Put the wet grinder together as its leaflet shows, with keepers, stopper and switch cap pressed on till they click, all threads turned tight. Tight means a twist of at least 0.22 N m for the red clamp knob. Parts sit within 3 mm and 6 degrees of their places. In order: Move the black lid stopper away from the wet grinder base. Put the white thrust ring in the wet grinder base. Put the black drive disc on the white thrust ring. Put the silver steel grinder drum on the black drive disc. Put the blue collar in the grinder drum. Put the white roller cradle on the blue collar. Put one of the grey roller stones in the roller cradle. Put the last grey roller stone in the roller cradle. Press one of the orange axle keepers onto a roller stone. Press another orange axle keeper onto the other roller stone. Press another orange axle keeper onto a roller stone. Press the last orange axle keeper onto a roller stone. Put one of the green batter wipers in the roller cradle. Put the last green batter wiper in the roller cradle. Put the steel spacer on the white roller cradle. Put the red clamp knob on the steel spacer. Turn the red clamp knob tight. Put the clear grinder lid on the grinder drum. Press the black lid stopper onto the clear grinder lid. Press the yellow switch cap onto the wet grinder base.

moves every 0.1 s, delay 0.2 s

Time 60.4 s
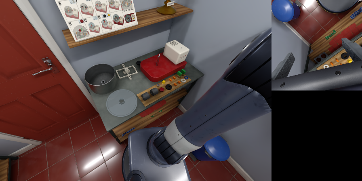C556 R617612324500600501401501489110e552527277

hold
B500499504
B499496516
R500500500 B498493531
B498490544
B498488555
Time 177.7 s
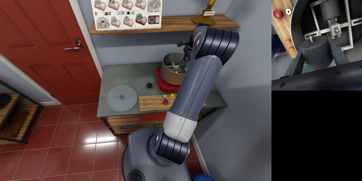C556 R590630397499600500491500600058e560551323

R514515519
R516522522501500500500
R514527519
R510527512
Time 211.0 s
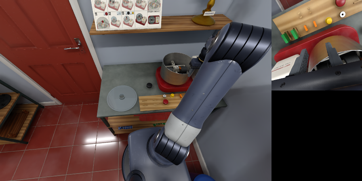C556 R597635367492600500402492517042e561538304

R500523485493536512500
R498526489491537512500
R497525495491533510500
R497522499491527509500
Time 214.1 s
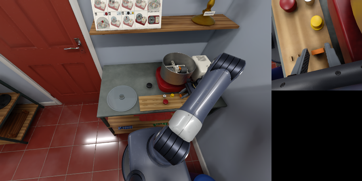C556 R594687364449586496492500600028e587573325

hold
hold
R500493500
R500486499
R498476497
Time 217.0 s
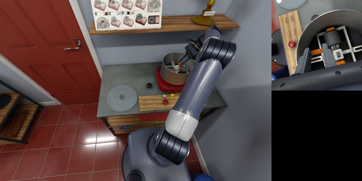C556 R578628398449586496492499600027e569560327

R495525523
R495530521
R496530515
R498523507
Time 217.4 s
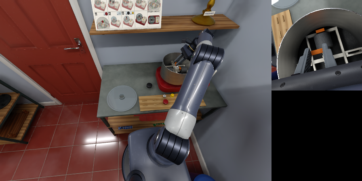C556 R576639407449586496492500600027e570571335

R500514501
R500507499
hold
hold
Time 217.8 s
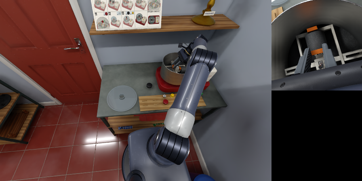C556 R576646409449586497492499600027e570576337

hold
hold
hold
R500498498
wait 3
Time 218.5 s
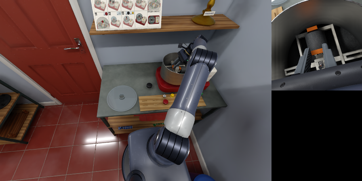C556 R576646409449586497492499600027e570575337

hold
R501500498500499500500
R502501498
R501503499
R500504499
R500504499
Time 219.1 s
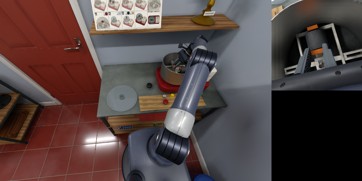C556 R576647409449586496491499600027e570576337

R500505499
R500505499
R500504499
R500504499
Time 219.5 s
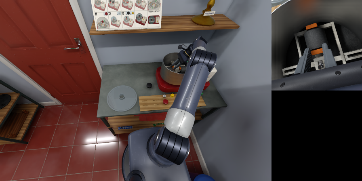C556 R577649409449586496491499600027e571577338

R499504499
R499504499
R500504499
R500506499
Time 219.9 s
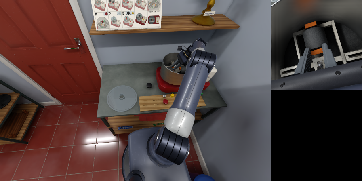C556 R576651409449586497491499600027e571578338

R500508499500500499500
R500510499
R500512498
R500500500500500500500
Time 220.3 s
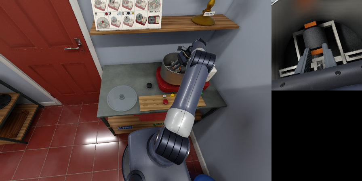C556 R577651410449586497491498600027e571578339

R500500499
hold
hold
hold
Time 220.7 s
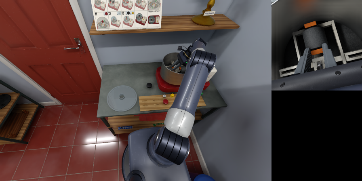C556 R577651409449586497492498600027e571578338

hold
R500500499500500500510
R499500498
hold
R500499499500500499500
hold
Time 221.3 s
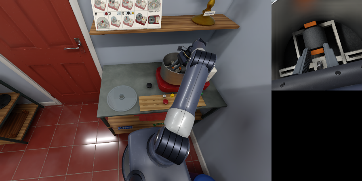C556 R576652409449586497492499600037e571578338

R500494499
R500488499
R500480498
R500475497
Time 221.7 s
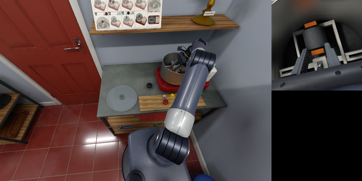C556 R577650409450586497492499600037e570577338

R502470492500500499500
R504468486500500498505
R507471478500500496500
R509474470500500494500
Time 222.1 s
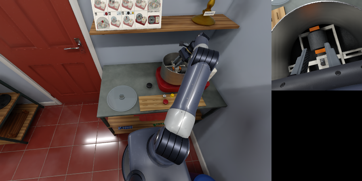C556 R577639407451587497492499600037e569569334

R510482467500500493500
R509489469500499494500
R508494473500499495500
R508496476501500495500
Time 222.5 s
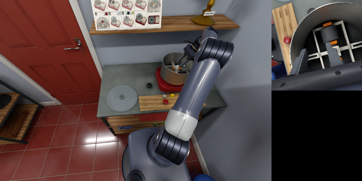C556 R582629393459591497491499600042e567555323

R510498471501500493500
R514500461500500491500
R516503455500500490500
R517507454500499490500
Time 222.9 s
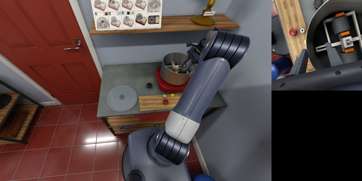C556 R587629380469595498491499600042e564545313

R515509462500499492500
R511509474500500494500
R509510482500500495500
R508511485500500495500
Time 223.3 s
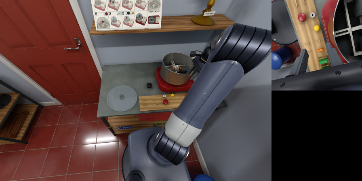C556 R592632365480598499491499600042e562538303

R511520486501500494500
R515531486501500491500
R517539491500500489500
R515542500501500489500
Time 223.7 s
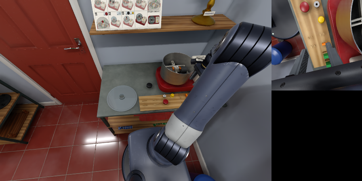C556 R597640358488599500491499600042e562537301

R512536506501500491500
R508526507501500494500
R507523508501500494500
R508528509500500494500
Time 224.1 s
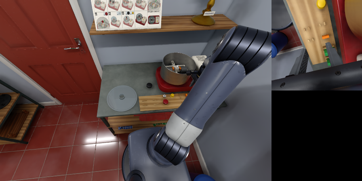C556 R603657359502600500491500600042e566542308

R509532511500500493500
R509535512501500492500
R507530510501499494500
R505520505501500496500
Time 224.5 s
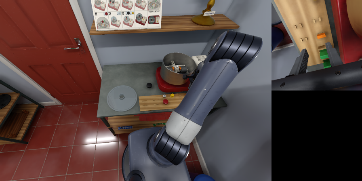C556 R608672364514599501491500600042e569550317

R502509502
R500503500
hold
hold
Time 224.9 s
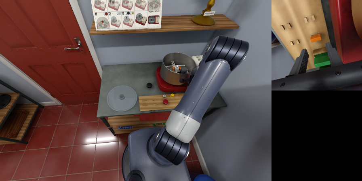C556 R609678366517599501491500600042e571554320

R501504499500499500500
R501511499
R502518500500499500500
R502522499500499500500
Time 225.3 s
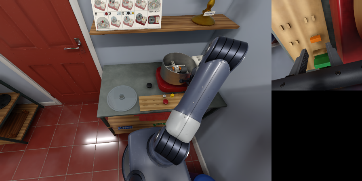C556 R609681366517599502490500600042e572556321

R501519499
R500513499
hold
hold
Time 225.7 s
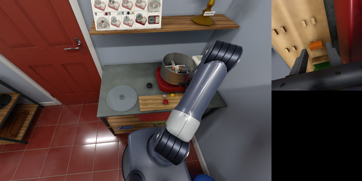C556 R610688366517599502489500599042e574561325

R500499499500500500474
hold
hold
R499500500
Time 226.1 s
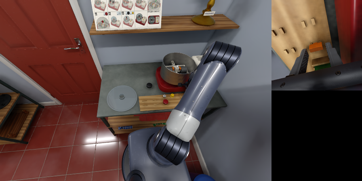C556 R610689366517599502489500599032e574561325

hold
hold
R500500499
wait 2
R500494499
R500486499
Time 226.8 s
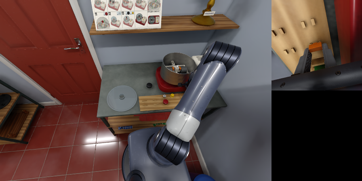C556 R610689366517599502489500599027e574561325

R500475499
R500467498
R501461497
R501462496
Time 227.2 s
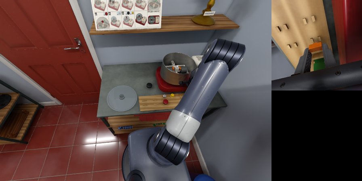C556 R610679365517599502489500599027e571555320

R501469496
R501476497
R501476499
R502470502
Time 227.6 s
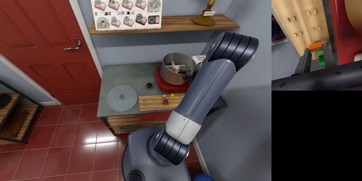C556 R610665364517599502489500599027e568547314

R503461509
R505456516
R506458522500501500500
R506463525
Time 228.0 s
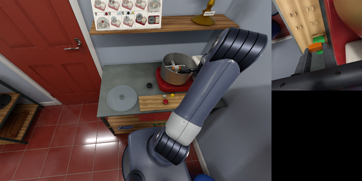C556 R612649368517599502489500599027e564543309

R504473522
R503480518
R504482520
R504481525
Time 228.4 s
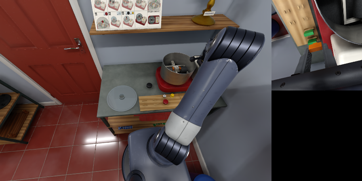C556 R614636377517599501490500600027e564544311

R503479534
R501478541
R498486539
R496494533501501499500
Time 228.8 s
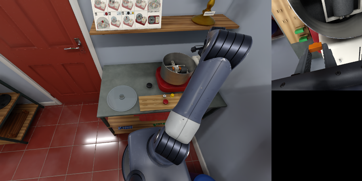C556 R615627392517599501490500599027e565551319

R495500523
R495503515
R494509516
R493517521
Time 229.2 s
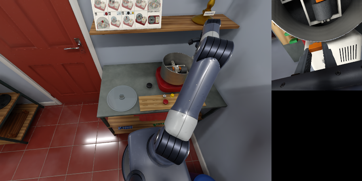C556 R613626403517598502491500600027e566558327

R494527519
R495532513
R496532507
R498529502
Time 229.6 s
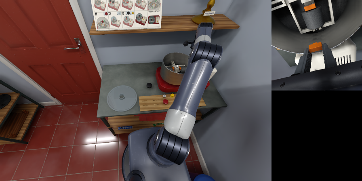C556 R611637411517598502491500600027e566568334

R499523500
R500515499
R500507499
hold
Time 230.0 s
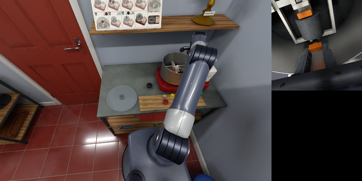C556 R610647412517598502491500600027e567571336

hold
hold
R500499498500500501500
R500499497500499502500
R499501497
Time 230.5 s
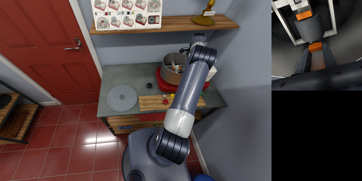C556 R610648412517599502491500600027e567571336

R499503498
R500504499
R500505499
R500505499
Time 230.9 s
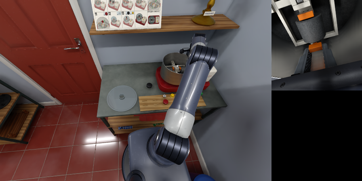C556 R610649412516599502490500599027e567571336

R500505499
R499505499
R499504499
R500504499
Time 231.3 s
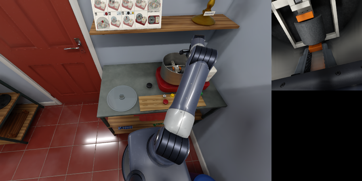C556 R610652412516599502490500599027e567572337

R500505499
R499505499
R499506498
R499508498
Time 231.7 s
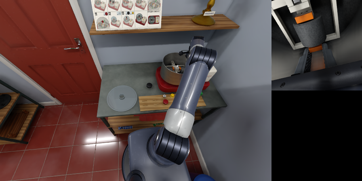C556 R610654412516599502490499599027e568573337

R499511498500500501500
R499511499
hold
R500500500500500500500
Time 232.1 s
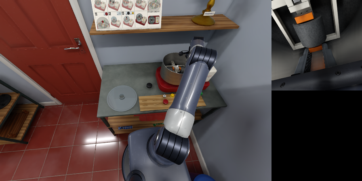C556 R610654413516599503490498599027e568573337

R500500499
hold
hold
hold
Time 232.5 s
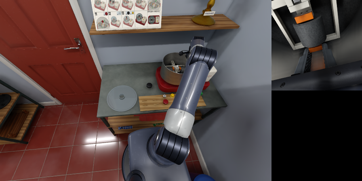C556 R610654412515599503490499599027e568573337

hold
R500499499
hold
hold
hold
R500499499500500500510
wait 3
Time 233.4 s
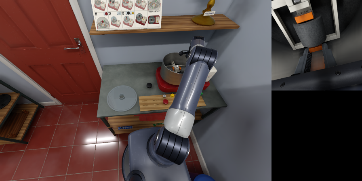C556 R610654412515599503490499599035e568573337

hold
R499496499
R499491499
R499482499
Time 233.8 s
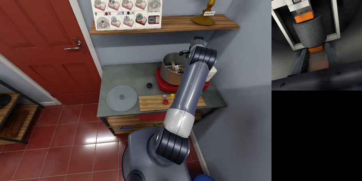C556 R610653412515599503490499599037e568572336

R500475498
R499469497500498500500
R498466496500497500491
R495466492500494501500
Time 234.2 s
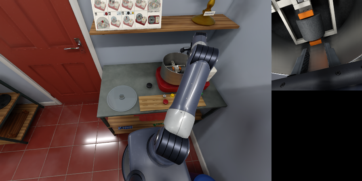C556 R610643412515599503489499599037e567569334

R491466487501489501500
R490475484501487501500
R490487485500488501500
R491496485500487501500
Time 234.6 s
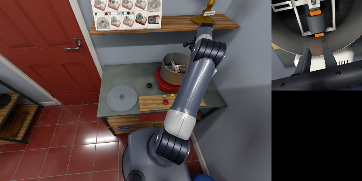C556 R606629406513599507472497596028e564558328

R491498483501485501500
R495499476502480501500
R501501469503473501500
R506502469503473500500
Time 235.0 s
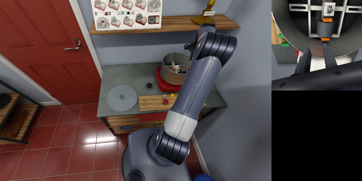C556 R604629399511599511452496587028e562549320

R509502474503478500500
R511502480503482499500
R513502482502483499500
R516506478503479499500
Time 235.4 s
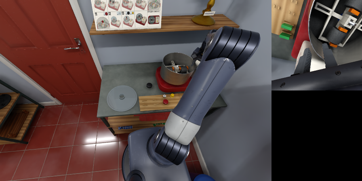C556 R607630388506598519424493565028e563543310

R520511472505472498500
R519514471505471497500
R515515476505475496500
R510514483504482497500
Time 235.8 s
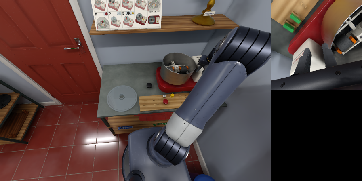C556 R616636376501596527404493528028e567541304

R506512488502488498500
R505517490502488498500
R506526488503486497500
R506536488503487497500
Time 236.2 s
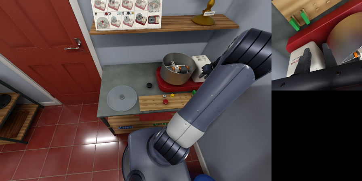C556 R619642372498595531401495509028e571541302

R505543490502490498500
R503543494502494498500
R501541496501496499500
R500532498
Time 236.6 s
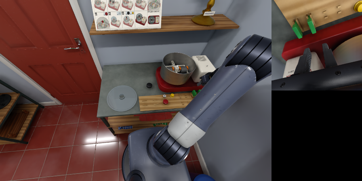C556 R621659368497594534400499493028e578547305

R500522499
R499511499501500499500
R499503499
R500499499500500500500
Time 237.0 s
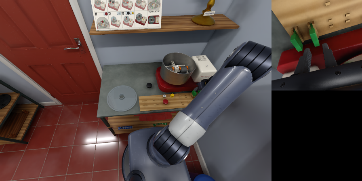C556 R621670367496594534400499491028e582552309

hold
hold
R499503500
R499508500
